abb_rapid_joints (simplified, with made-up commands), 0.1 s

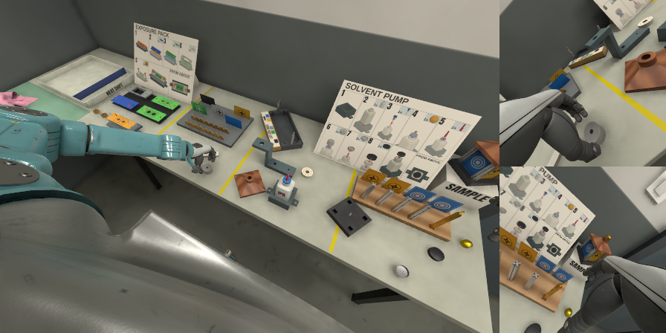R joints 87 61 -107 87 -125 42 -122, 553 -401 203, 0 0 -100, 98 -17 0, 96, tips 15 -12 123, 21 106 124, 4 106 125. L joints 39 68 -79 91 21 -26 67, 424 412 43, 0 0 -100, -100 -1 0, 52, tips 15 -13 124, 23 -80 126, 6 -80 126. Torso joints 431. Base. Camera 97 35 678, 51 29 -81, 49 -87 0
T_ROB_R: MoveAbsJ [86.7,60.9,-106.9,87.5,-125.4,42.0,-122.5], v10, fine, tool0;
T_ROB_R: g_MoveTo 96.0;
T_ROB_R: Set_thumb [15.0,-12.0,123.1];
T_ROB_R: Set_index [21.2,105.6,124.2];
T_ROB_R: Set_middle [4.0,106.3,125.3];
T_ROB_L: MoveAbsJ [38.8,67.7,-79.4,91.4,21.0,-25.9,67.4], v10, fine, tool0;
T_ROB_L: g_MoveTo 51.9;
T_ROB_L: Set_thumb [15.3,-13.3,124.5];
T_ROB_L: Set_index [23.4,-80.0,125.7];
T_ROB_L: Set_middle [6.2,-80.4,125.5];
Set_torso [431.0];
Set_base [0.0,0.0,0.0];

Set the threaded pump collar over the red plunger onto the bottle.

T_ROB_L: MoveAbsJ [36.8,65.3,-78.6,87.8,18.6,-24.4,68.6], v150, fine, tool0;
T_ROB_L: g_MoveTo 46.0;
T_ROB_L: Set_thumb [15.3,-18.3,124.5];
T_ROB_L: Set_index [23.4,-74.0,125.7];
T_ROB_L: Set_middle [6.2,-74.4,125.5];
